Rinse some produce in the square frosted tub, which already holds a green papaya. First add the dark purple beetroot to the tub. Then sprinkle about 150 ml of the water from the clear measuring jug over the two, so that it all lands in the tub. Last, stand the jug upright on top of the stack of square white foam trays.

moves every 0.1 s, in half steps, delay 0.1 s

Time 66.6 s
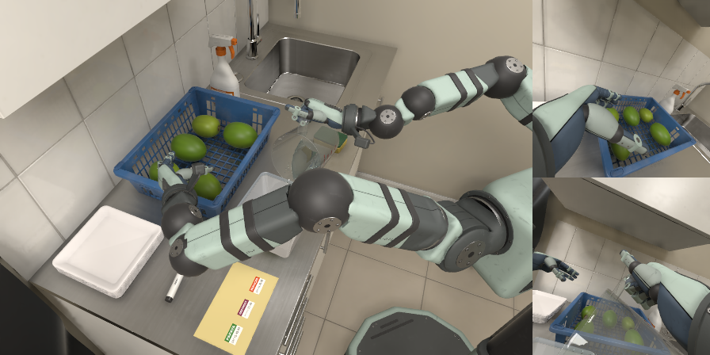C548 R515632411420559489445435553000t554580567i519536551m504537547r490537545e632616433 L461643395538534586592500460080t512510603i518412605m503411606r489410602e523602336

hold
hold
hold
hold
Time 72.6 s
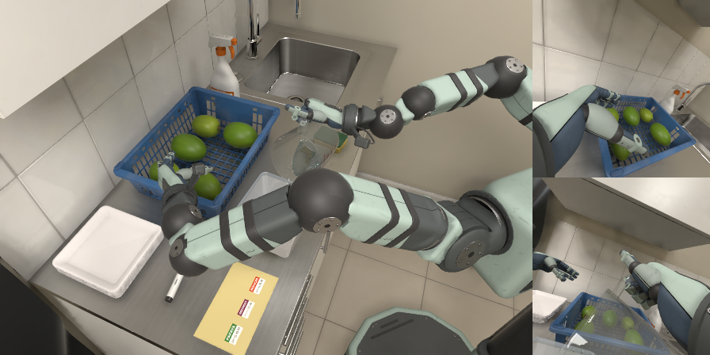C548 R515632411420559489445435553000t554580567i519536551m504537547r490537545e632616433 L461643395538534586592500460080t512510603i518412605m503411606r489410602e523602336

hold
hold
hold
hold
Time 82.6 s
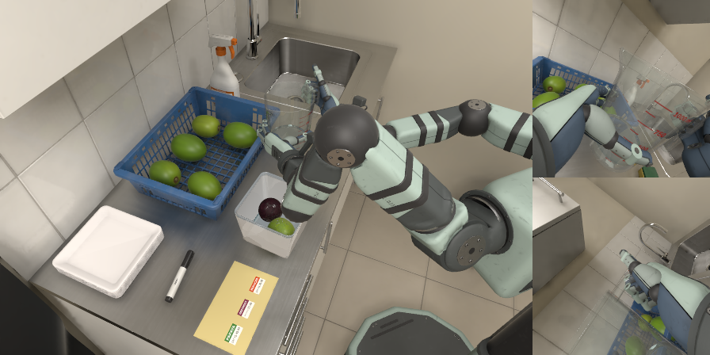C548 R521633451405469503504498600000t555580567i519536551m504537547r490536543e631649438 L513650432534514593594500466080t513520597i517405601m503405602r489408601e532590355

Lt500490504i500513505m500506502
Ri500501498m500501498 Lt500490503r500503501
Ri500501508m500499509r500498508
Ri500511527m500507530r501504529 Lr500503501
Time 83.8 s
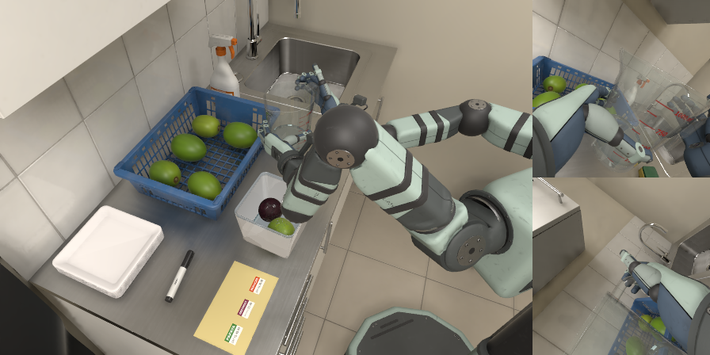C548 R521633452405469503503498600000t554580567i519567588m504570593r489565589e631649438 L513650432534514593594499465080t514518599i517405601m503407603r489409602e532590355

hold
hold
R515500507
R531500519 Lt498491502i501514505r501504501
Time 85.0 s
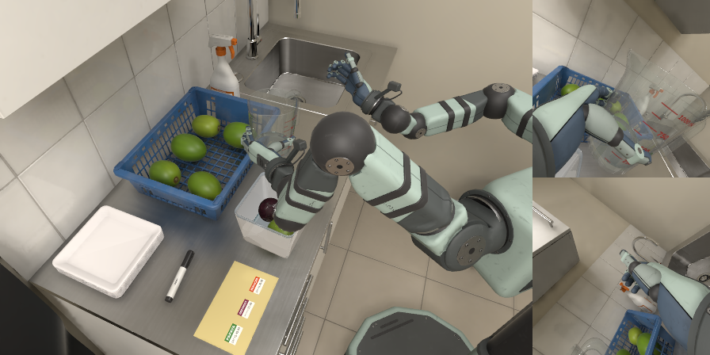C548 R545630464405469503503498600000t554580567i519567588m504570593r489565589e654646454 L500651425521513597598500479080t511519599i518407602m503408604r489409602e530591352

R589486527 L408502445502468501500e494506498
R568488518 L408502445503468500500e495508516
R537492509 L410502446503468500500e496508530
L410502446502468501500e497508539
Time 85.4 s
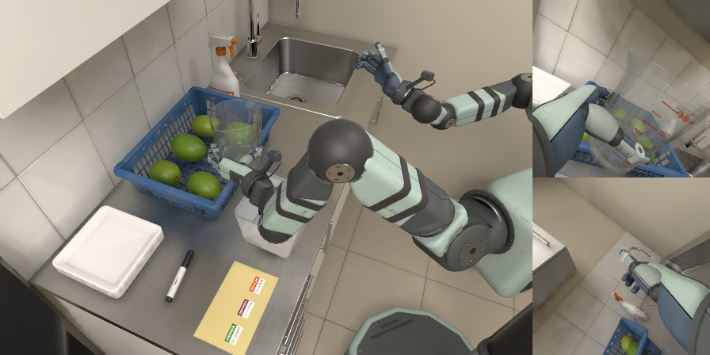C548 R563628469405469503503498600000t554580567i519567588m504570593r489565589e672643459 L480651414500512599600501500080t513519599i517406602m503408604r489410602e529592351

R503500500 L410502446502468501500m501503501r501505501e496510538
L410500446502470501500e495510522
L411498448502470501500e493508502
L413500446502468501500
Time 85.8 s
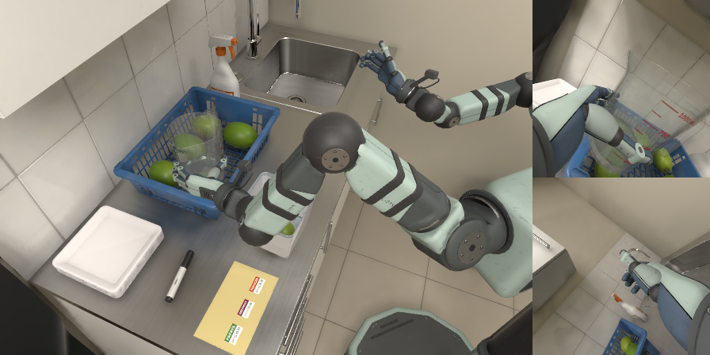C548 R564628470405469503503498600000t554580567i519567588m504570593r489565589e673643459 L460652404478511597598501522080t513519599i517406602m503408604r489410602e528594357

R505496497 L413504446502468501500
L410512446500470500500
L412522450500472500500t500492502
L415532450500472500500
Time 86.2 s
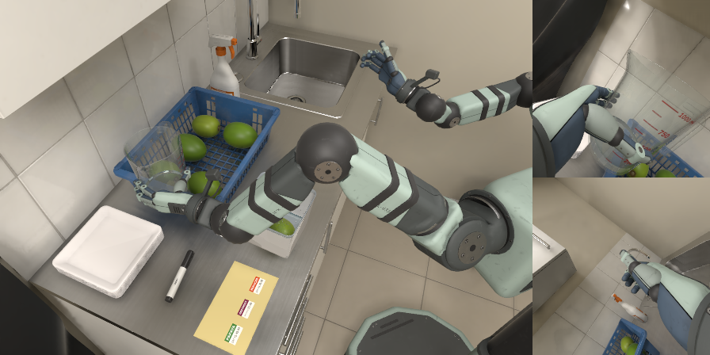C548 R565628470405469503503498600000t554580567i519567588m504570593r489565589e673643459 L440654393459510590591501542080t513519599i517406602m503408604r489410602e525598353

L418542453502474501500
L421550455500478500500
L424556458500480500500
L428556458500480500500
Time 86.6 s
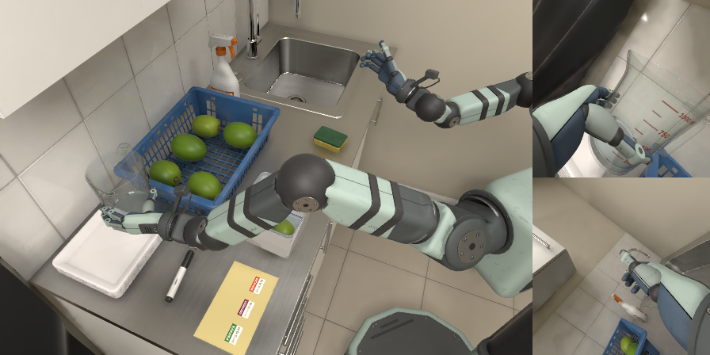C548 R565628470405469503503498600000t554580567i519567588m504570593r489565589e673643459 L422663383444510582583501556080t513519598i517407602m503408604r489410602e518610348

L441546461500482500500
L458532469500486500500
L480514484
L498502493
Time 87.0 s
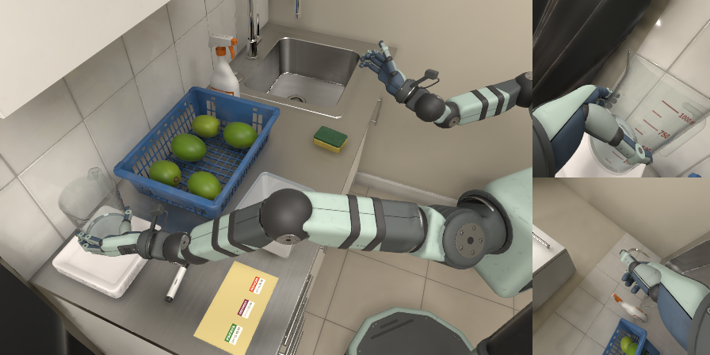C548 R564628470405469503503498600000t554580567i519567588m504570593r489565589e673643459 L408673376435510575576501565080t513519598i517407602m503408604r489410602e512626345

L506496499
Lt499492503m501503500r501506502
hold
L504496498
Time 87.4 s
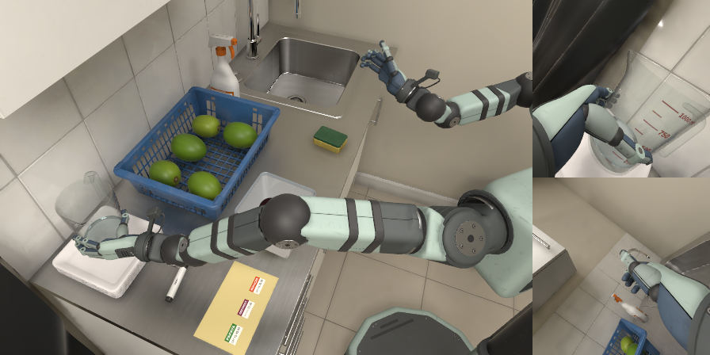C548 R565628470405469503503498600000t554580567i519567588m504570593r489565589e674643459 L407674376434510574575501566080t513520598i517407602m503408604r489410602e512627345

Li499511503r501504501
R504500498
L507492498
hold
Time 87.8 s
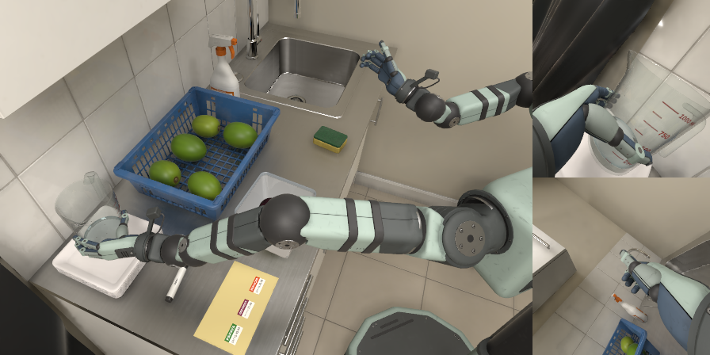C548 R565628470405469503503498600000t554580567i519567588m504570593r489565589e673643459 L407674375434510574575501566080t512520599i517408602m503408604r489410602e512627345

hold
hold
L502514494503500502500
L502534488506500505500
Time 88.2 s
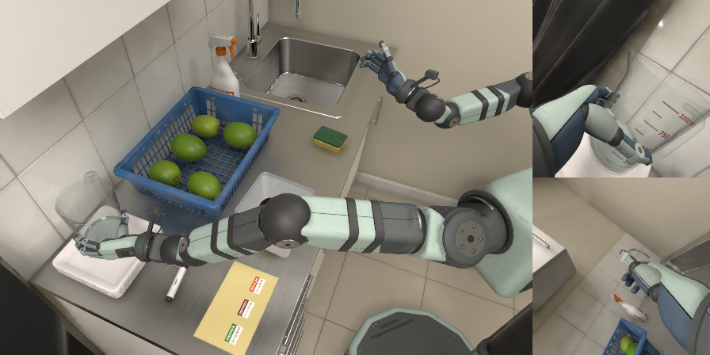C548 R565628470405469503503498600000t554580567i519567588m504570593r489565589e673643459 L407674375434510574575501566080t512520599i517408602m503408604r489410602e512627345

L501540483506500505500
R501498498 L503530487505500504500
L506522492
L508516496502500501500
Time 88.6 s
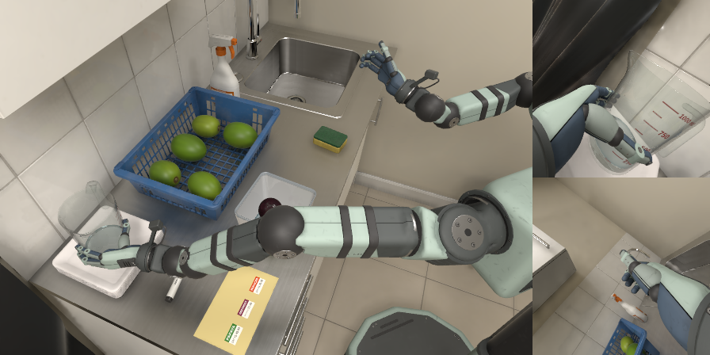C548 R564628470405469503503498600000t554580567i519567588m504570593r489565589e673643459 L407681373434506575575501566080t512520599i517408602m503408604r489410602e511636345

L507506498
L504500498t501493502i500510503r501506502
hold
hold
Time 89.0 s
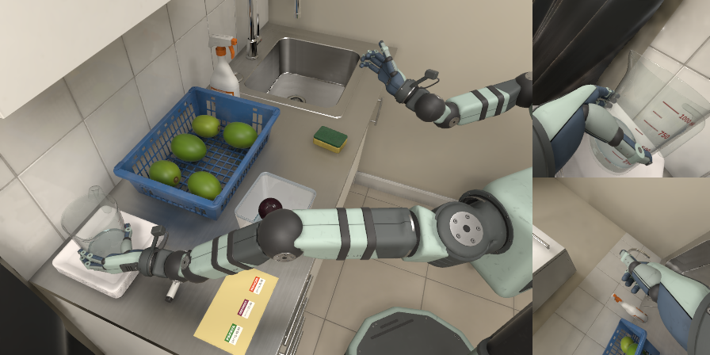C548 R565628470405469503503498600000t554580567i519567588m504570593r489565589e673643459 L407684373434505575575501566080t512519599i517407602m503408604r489410602e511638345

Lt502494503i500507503m500502501r501504501
Lt499498501i500502501m500501500r500501500
Lt499500500i500500499m500499500r500499500
Lm500499499r500499499
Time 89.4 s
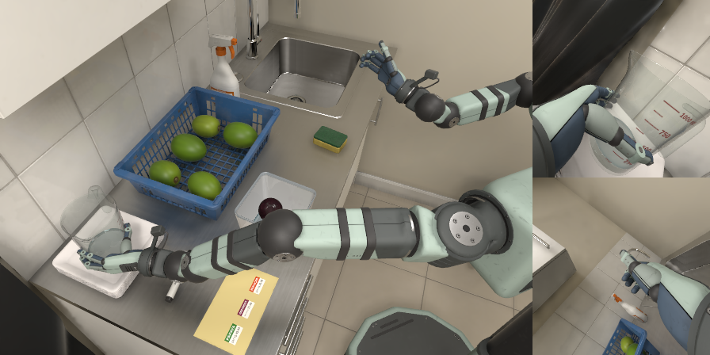C548 R564628470405469503503498600000t554580567i519567588m504570593r489565589e673643459 L407684373434505575575501566080t513520599i517406602m503408604r489410602e511639345

Lt500500499i500499499m500499499r500499499
Lt500501499m500499499r500499499
Lt501503498i500497499m500497498r500497498
Lt500507495i500491494m500492494r501492495
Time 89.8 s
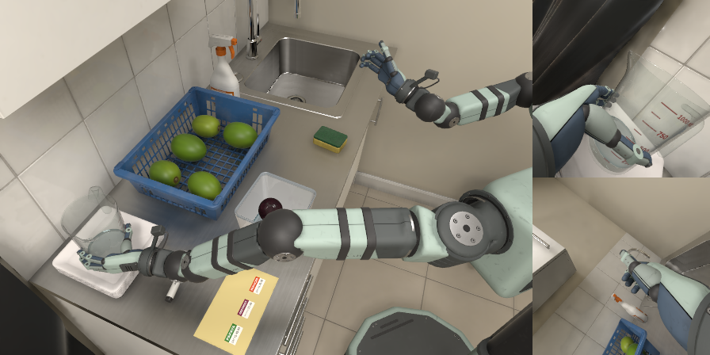C548 R565628470405469503503498600000t554580567i519567588m504570593r489565589e673643459 L407684373434505575575501566080t511521598i517405601m503406603r489408601e511639345

Lt501509492i500489492m500489493r501489493
Lt501505496i501492494m500490494
Lt501501499r500493495
Lt500498501
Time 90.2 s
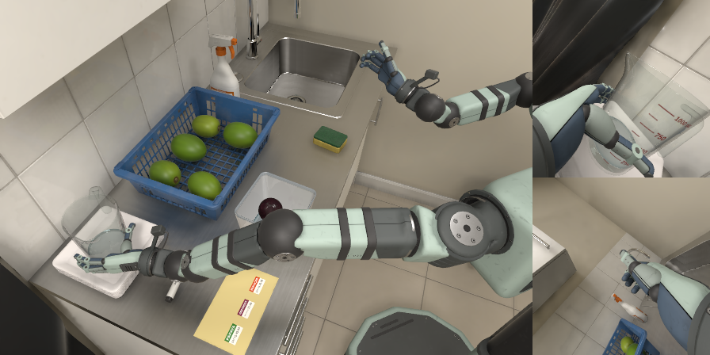C548 R565628470405469503503498600000t554580567i519567588m504570593r489565589e673643459 L407684373434505575575501566080t512530591i517395594m503396596r490397594e511639345

L508496496t500498501r500497498
L517492485
L528488474
L536484465
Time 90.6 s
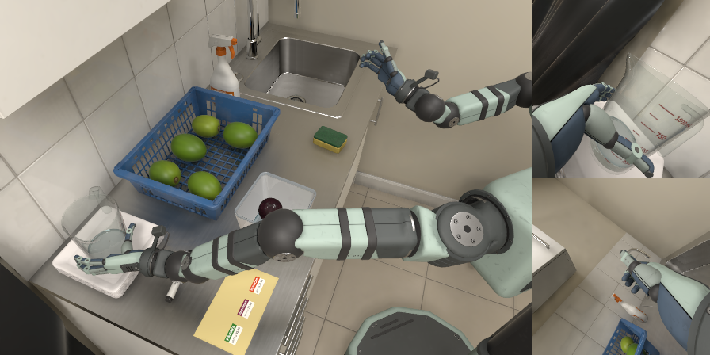C548 R564628470405469503503498600000t554580567i519567588m504570593r489565589e673643459 L408684372434505575575501566080t513528592i518394593m503393595r490393592e511637344

L538482461
L540474463
L540462463
L541442461e515432517
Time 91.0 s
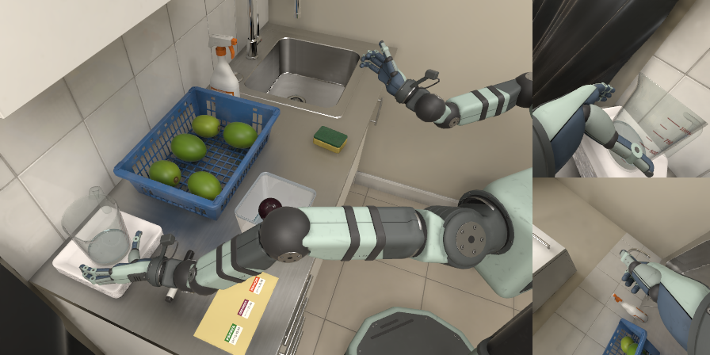C548 R565628470405469503503498600000t554580567i519567588m504570593r489565589e673643459 L415681365434505575575501566080t513528592i518394593m503393595r490393591e512628340

L543426455
L546418452
L544418451
L536432457
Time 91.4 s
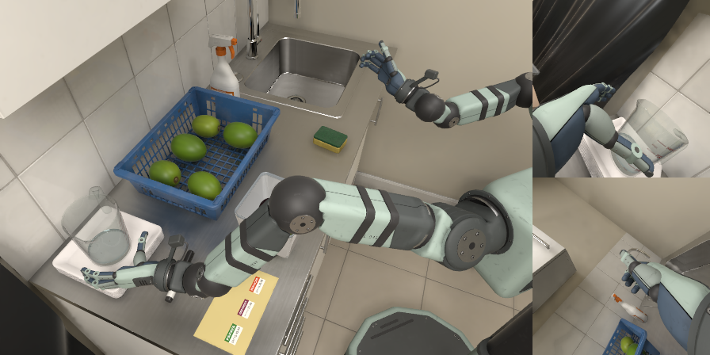C548 R565628470405469503503498600000t554580567i519567588m504570593r489565589e673643459 L423667356434505575575501566080t513528592i518394593m503393595r490393591e517613344

L528450468
L515474484
L507490495
hold
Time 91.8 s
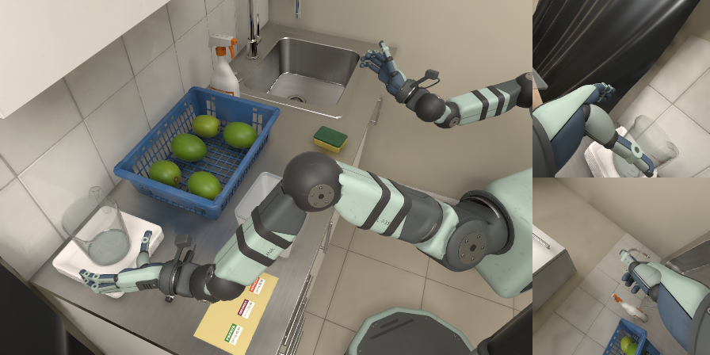C548 R565628470405469503503498600000t554580567i519567588m504570593r489565589e673643459 L429656349433505575575501567080t513528592i518394593m503393595r490393591e521604347

hold
hold
hold
L504500498
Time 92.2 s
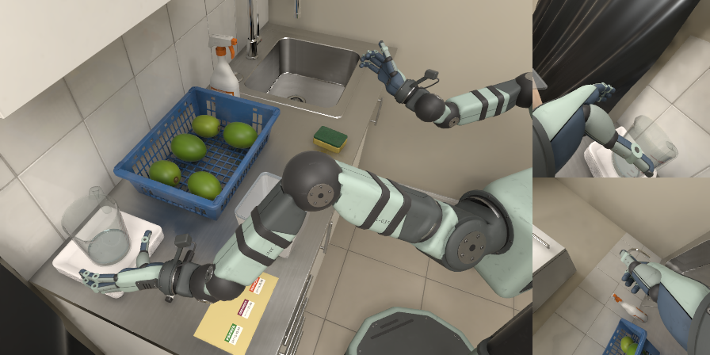C548 R564628470405469503503498600000t554580567i519567588m504570593r489565589e673643459 L429656349434505575575501566080t513528592i518394593m503393595r490393591e521604347

L503502500
hold
hold
hold
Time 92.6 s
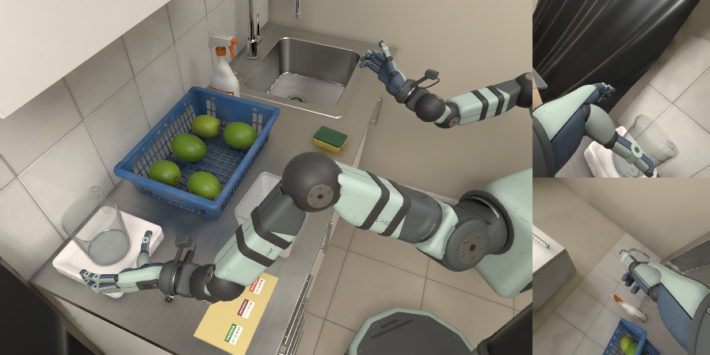C548 R565628470405469503503498600000t554580567i519567588m504570593r489565589e673643459 L429657349434505575575501566080t513528592i518394593m503393594r490393591e520605347

hold
hold
hold
hold
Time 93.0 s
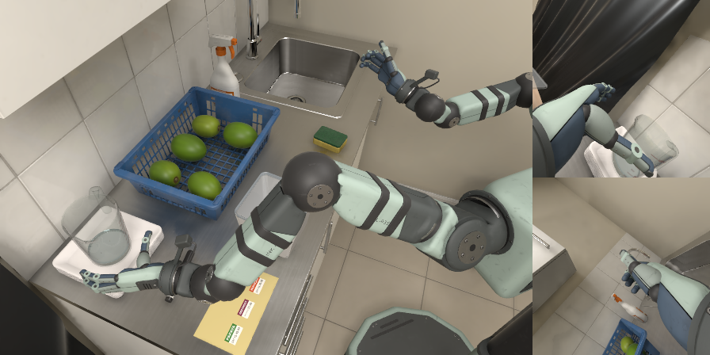C548 R565628470405469503503498600000t554580567i519567588m504570593r489565589e673643459 L429657349434505575575501566080t513528592i518394593m503393595r490393591e520605347

hold
hold
hold
hold
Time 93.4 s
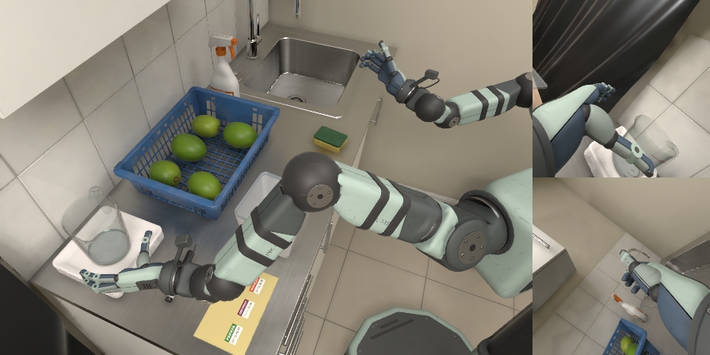C548 R565628470405469503503498600000t554580567i519567588m504570593r489565589e673643459 L429657349434505575575501566080t513528592i518394593m503393595r490393591e520605347

hold
hold
hold
hold
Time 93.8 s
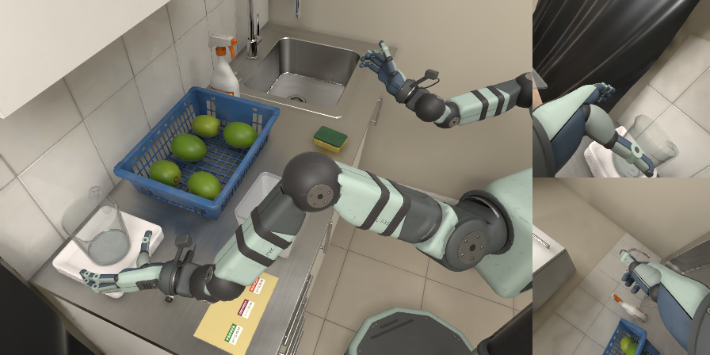C548 R565628470405469503503498600000t554580567i519567588m504570593r489565589e673643459 L429657349434505575575501566080t513528592i518394593m503393595r490393591e520605347

hold
hold
hold
hold
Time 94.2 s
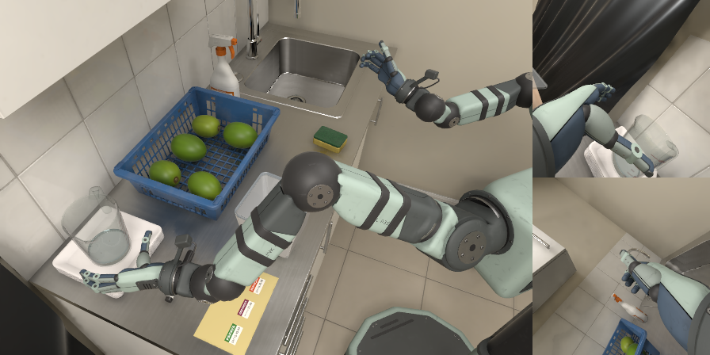C548 R565628470405469503503498600000t554580567i519567588m504570593r489565589e673643459 L429657349434505575575501566080t513528592i518394593m503393595r490393591e520605347

done
